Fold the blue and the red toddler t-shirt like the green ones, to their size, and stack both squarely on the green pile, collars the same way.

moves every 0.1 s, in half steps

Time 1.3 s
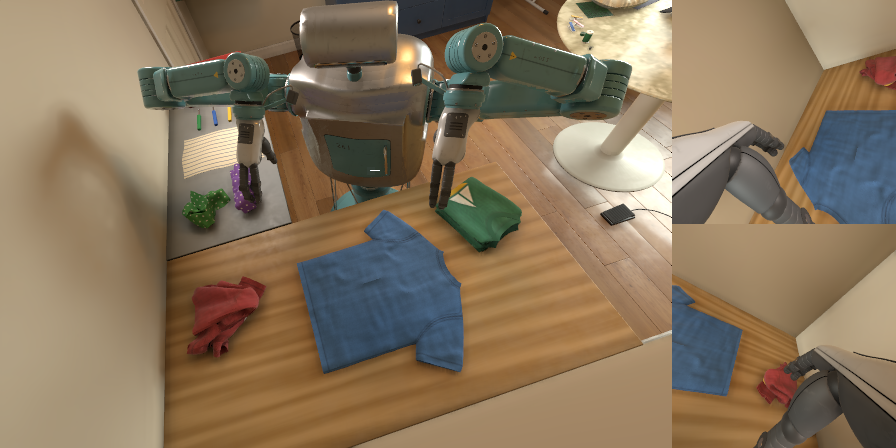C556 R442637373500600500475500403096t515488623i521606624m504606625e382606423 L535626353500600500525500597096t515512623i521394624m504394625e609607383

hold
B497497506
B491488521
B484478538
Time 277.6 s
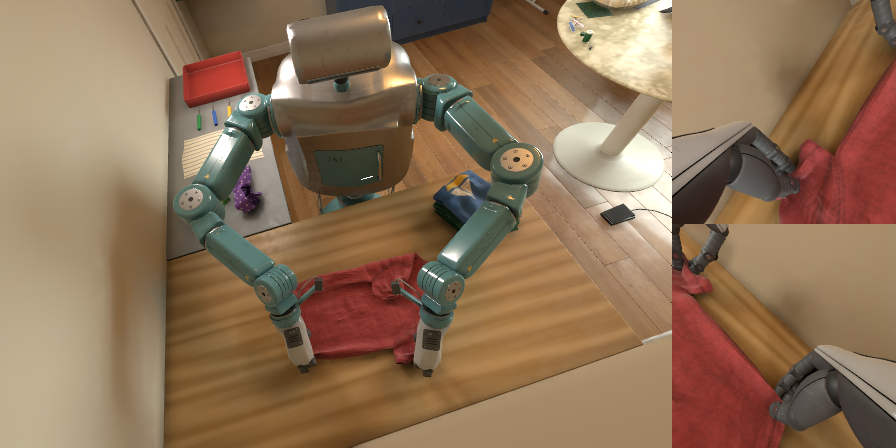C556 R460701289500600500522500402002t515538624i521556626m504552626e401647362 L524701286500600500517500599001t515463625i522447626m504448626e577636362

R497504503t501502501i500495500m500495500 Lt501488496i499508497m500505497
Rt500503501i500494500m500495500 Lt503474489i498518492m501509494
Rt500505500i500494499m500495499 Lt505461480i496527487m501514492
Rt500507500i500492498m500497499 Lt506458476i498529484m501515491
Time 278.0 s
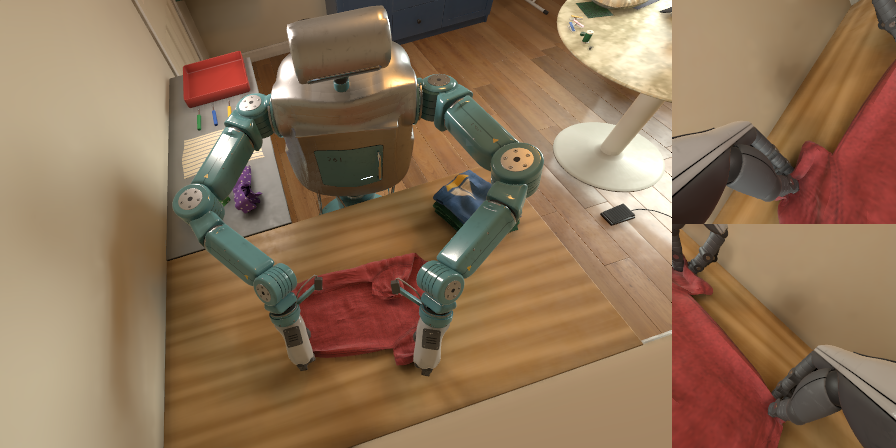C556 R460701289500600500522500402000t515538626i521553626m504550627e400647362 L524701286500600500517500599000t515462625i520448626m507448626e577636362

R500508502t501511497i500492497m501494497
Rt503526489i498482492m501489494
Rt505539479i496473486m502484491 Li496528485
Rt505542476i495470484m502483490
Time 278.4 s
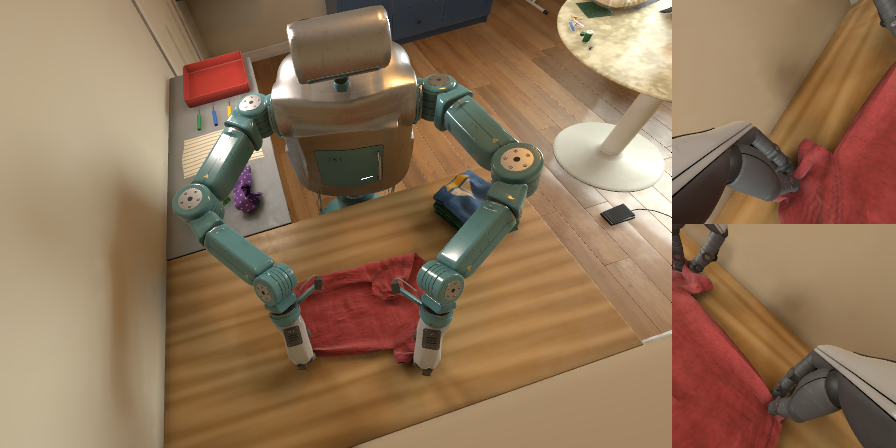C556 R459701289500600500522500402000t516540625i523552626m503547626e400647362 L524702286500600500517500599000t515461625i522448626m505448626e577636362

Rm503486491 Li496528485
hold
L502502500t506459477
R498504501500500500500 L501494502500498500500
R497498503498500500500 L503480505500496500500
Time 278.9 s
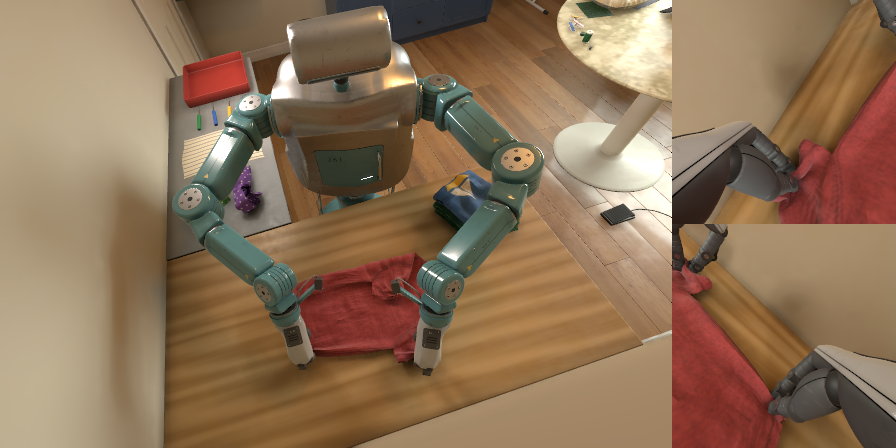C556 R459701289500600500522500402000t516540625i522552626m503547626e400647362 L525701286500600500516500599000t515461625i522448626m505448626e578635362

R497492503496500499500 L500464508500492500500
R497486505494500499500 L499456514500490500500
R498484508492500498500 L497458520496488499500
R498486510492502498500 L496458524494486501500e510468509
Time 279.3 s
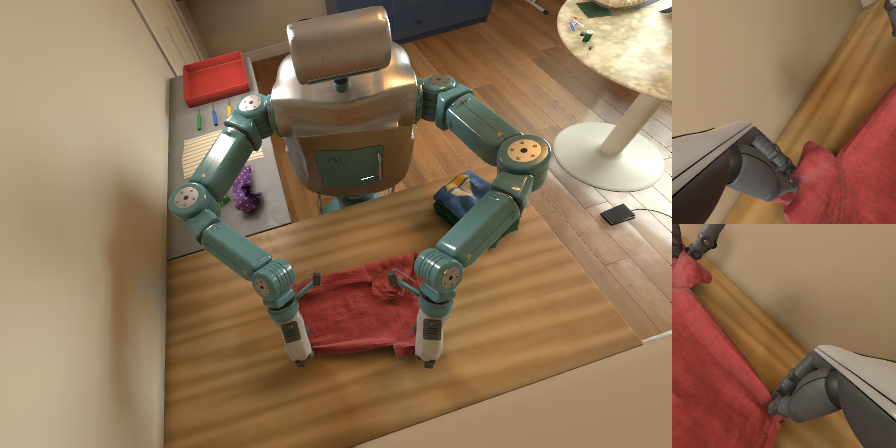C556 R459699290501600496522496402000t516540625i522552626m503547626e397647364 L524693289500600499509501600000t515461625i522448626m505448626e580631363

R498488510490500498500 L492462531492486500500
R497490512490500498500 L491464537490486500500
R497494512488500497500e479496509 L490472539488486499500
R497494514488500497500 L492476541488484499500
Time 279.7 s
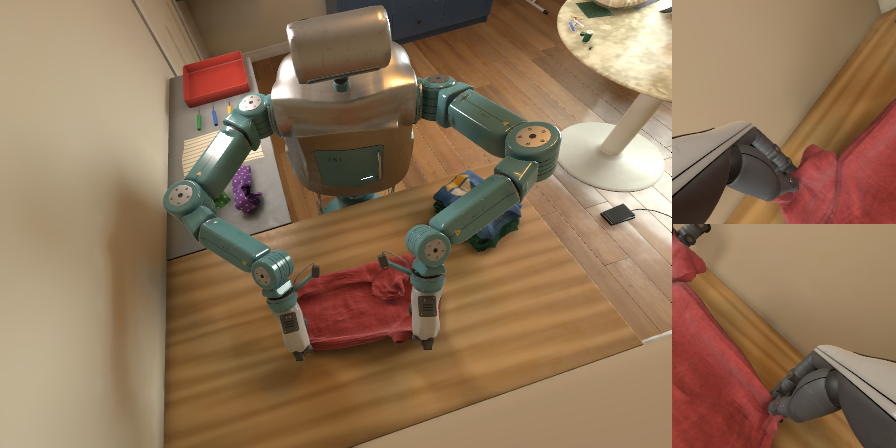C556 R459697292502599488521488403000t516540625i522552626m503547626e393646366 L523685296500600491499509600000t514461625i522448626m505448626e583625366

R497492514488500497500 L489482545488484499500t506459477
R497492514486500497500 L487482546488482499500
R497496514486500497500 L486488548488482499500e492482500
R496498516486500497500 L486492548486482497500
